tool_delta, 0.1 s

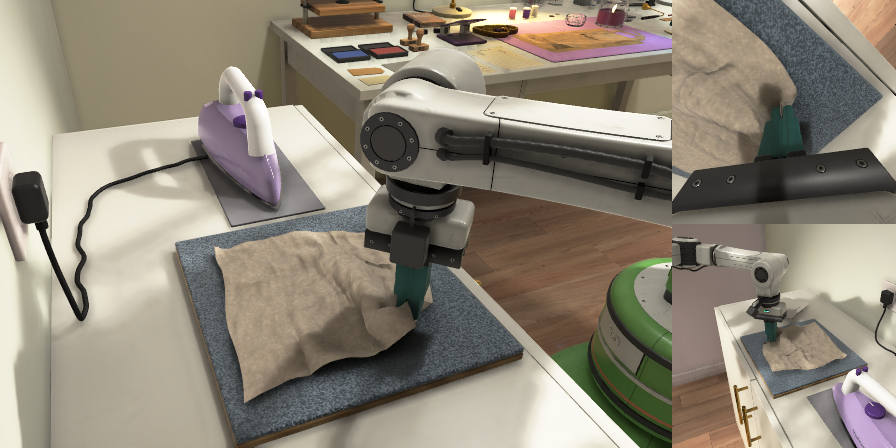R 87 393 468, 0 100 0, 93 0 -36, 2. Camera 430, 1 54 84, 100 -2 0

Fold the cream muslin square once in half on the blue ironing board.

R501503497500500500498
